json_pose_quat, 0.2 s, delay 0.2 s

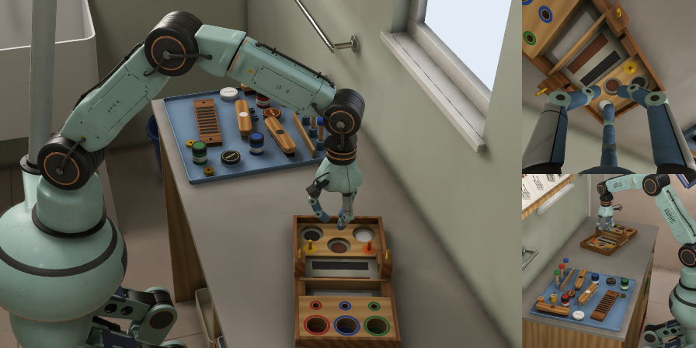R 463 -289 117, -3 -6 -100, -3 100 -6, 28, tips 0 -22 146, 19 11 146, -19 11 146. Base. Camera -55 -1416 1189, 24 75 -61, 95 -30 0
{"arm": {"position": [0.463, -0.289, 0.117], "rotation": [0.013, 0.016, -0.999, 0.031], "gripper": 0.028, "thumb": [0.000, -0.022, 0.146], "index": [0.019, 0.011, 0.146], "middle": [-0.019, 0.011, 0.146]}, "base": [0.000, 0.000, 0.000]}

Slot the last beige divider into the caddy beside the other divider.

{"arm": {"position": [0.480, -0.207, 0.123], "rotation": [0.012, 0.163, -0.986, 0.022], "thumb": [0.000, -0.023, 0.147]}}
